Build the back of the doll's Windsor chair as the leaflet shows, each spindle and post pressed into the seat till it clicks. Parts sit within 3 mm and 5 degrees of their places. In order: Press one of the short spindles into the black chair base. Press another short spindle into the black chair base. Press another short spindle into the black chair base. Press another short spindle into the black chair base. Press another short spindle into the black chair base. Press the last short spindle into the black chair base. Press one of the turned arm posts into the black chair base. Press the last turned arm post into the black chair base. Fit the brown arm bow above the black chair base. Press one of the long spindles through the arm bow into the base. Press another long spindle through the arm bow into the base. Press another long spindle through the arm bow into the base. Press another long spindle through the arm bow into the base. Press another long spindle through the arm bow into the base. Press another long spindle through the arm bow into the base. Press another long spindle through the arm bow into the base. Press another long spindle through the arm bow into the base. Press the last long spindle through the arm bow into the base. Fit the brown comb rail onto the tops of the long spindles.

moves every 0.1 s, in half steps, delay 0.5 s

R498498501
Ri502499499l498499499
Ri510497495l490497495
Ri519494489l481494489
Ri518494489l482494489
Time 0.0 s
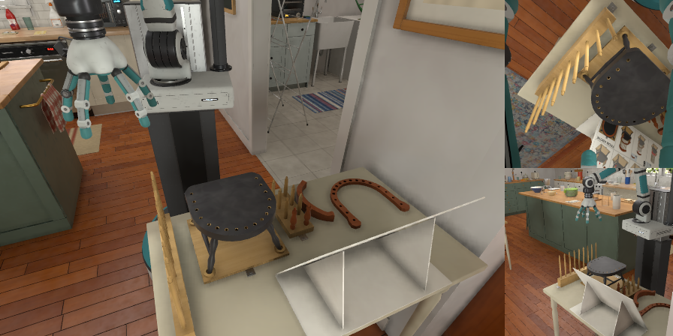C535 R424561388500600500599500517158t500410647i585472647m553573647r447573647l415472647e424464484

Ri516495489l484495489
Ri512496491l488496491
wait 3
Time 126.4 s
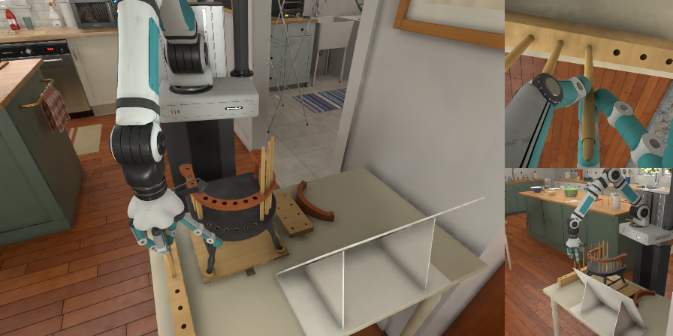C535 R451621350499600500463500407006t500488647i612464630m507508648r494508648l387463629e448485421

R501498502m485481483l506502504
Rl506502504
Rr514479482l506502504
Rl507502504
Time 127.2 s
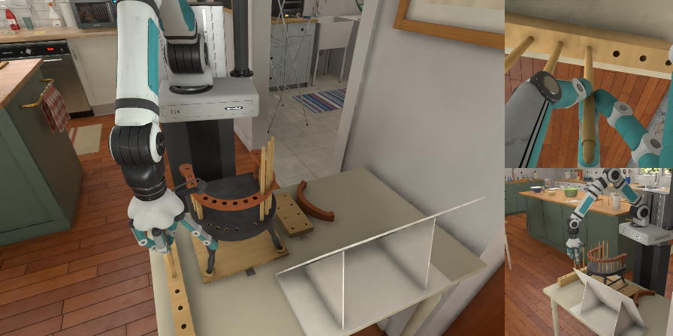C535 R451621350500600500463500407003t500490645i600467640m506507646r495507646l400468639e448485421

R498442501
R498418501l502501501
R499404502500496500500
R503400503500488500500
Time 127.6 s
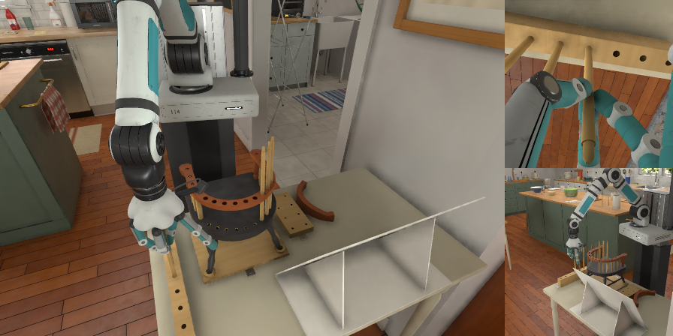C535 R451621350500600500463500407003t500490645i600467640m506507646r494507646l408470644e448484421

R512400503500480500500
R520402504500476500500
R533408507500476500500
R551416510502476501500
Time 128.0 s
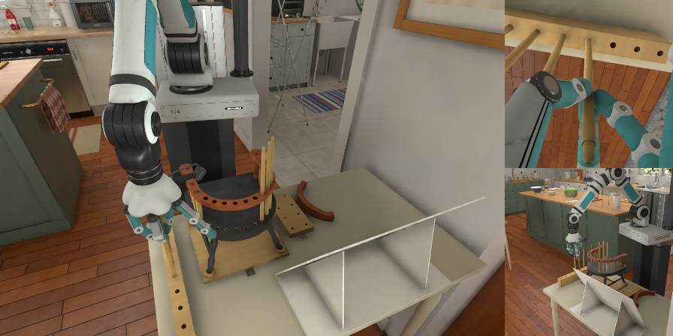C535 R451609350500600500463500407003t500491645i600467640m506507646r494507646l410470645e448480427

R565426512502476501500
R577440516500476500500
R579446521501476498500
R579448529501476498500m487480483r514479481
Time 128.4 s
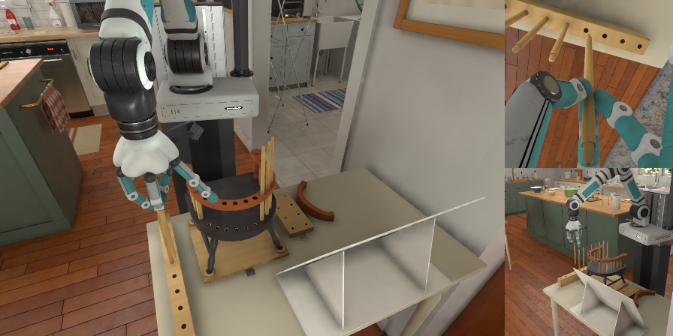C535 R455585350500600499478499402003t500491645i600467640m506507646r494507646l411471645e449472441

R576448538500478500500
R572448546500478500500
R567452550501478498500
R562458553501478498500
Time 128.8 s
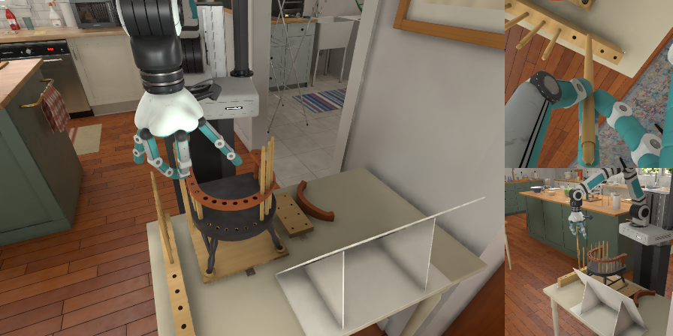C535 R471570353500600499497499400003t500491645i600467640m505508646r495507646l411471645e453469447

R555474549500476500500
R541496539500478500500
R526514524501484498500
R511520512501488498500
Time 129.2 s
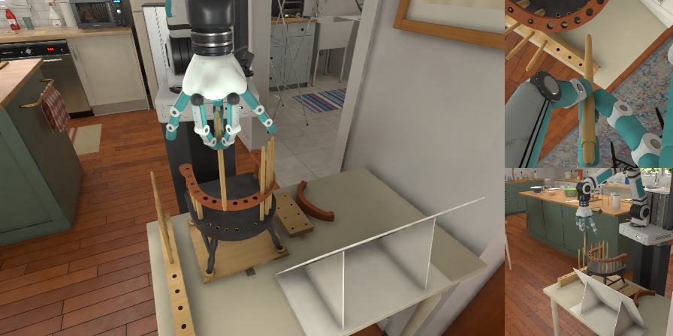C535 R488558362499600499514499401003t500490645i600467640m506507646r495507646l411471645e455466455

R501516504
R497506503
R497500503
hold
